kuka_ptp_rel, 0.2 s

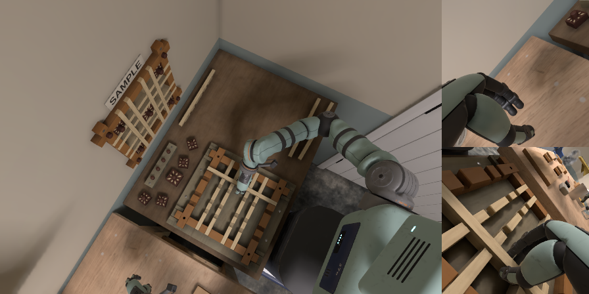R joints 42 43 -41 109 102 -85 -14, 406 -87 42, 3 -1 -100, -6 100 -1, 11, tips 13 28 105, 17 52 105, 4 51 106. L joints 36 65 -24 100 75 -80 55, 546 359 110, 0 0 -100, -100 0 0, 25, tips 12 -20 104, 18 -58 105, 4 -58 105. Torso joints 269. Base. Camera 410 89 1091, 13 -25 -96, -88 -48 0

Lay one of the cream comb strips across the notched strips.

R: PTP_REL {A1 -0.40, A2 -0.32, A3 -0.14, A4 -0.43, A5 -0.53, A6 0.32, A7 -0.60}
R: GRIP(0.0)
R: SET_thumb({thumb_x 0.2, thumb_y 4.8, thumb_z -1.3})
R: SET_index({index_x 0.0, index_y -3.6, index_z -0.6})
R: SET_middle({middle_x 0.0, middle_y -2.1, middle_z -0.4})
L: GRIP(25.0)
